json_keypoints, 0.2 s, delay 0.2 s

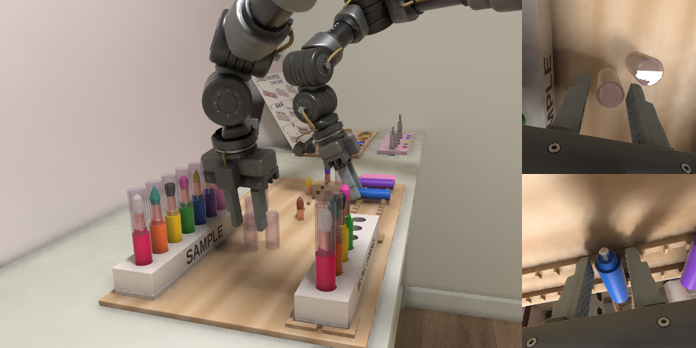R 404 -337 34, -42 7 -90, -17 -99 1, 33. L 580 -51 63, -7 -20 -98, -94 34 0, 36. Base. Camera 424 650 315, 18 -95 -24, -98 -18 -4
{"right": {"points": [454.6, -345.6, 142.3, 408.4, -311.5, 33.7, 399.5, -363.3, 34.0]}, "left": {"points": [588.7, -27.6, 180.4, 553.6, -41.7, 63.1, 606.6, -60.6, 63.0]}, "base": [0.0, 0.0, 0.000]}

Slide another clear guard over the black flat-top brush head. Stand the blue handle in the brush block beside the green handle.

{"right": {"points": [454.2, -345.4, 142.1, 406.8, -320.1, 33.4, 400.9, -354.3, 33.6]}, "left": {"points": [587.8, -27.8, 180.4, 559.8, -44.3, 63.1, 598.7, -58.2, 63.0]}}
